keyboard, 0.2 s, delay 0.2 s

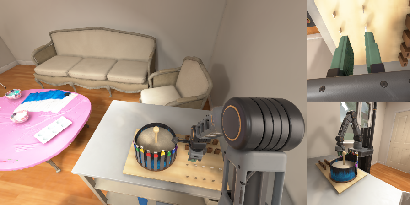R 194 676 355, -1 100 0, 15 0 99, 20. Base. Camera 1574, 0 66 75, 100 0 0

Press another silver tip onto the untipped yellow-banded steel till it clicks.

> d10 f22 w1
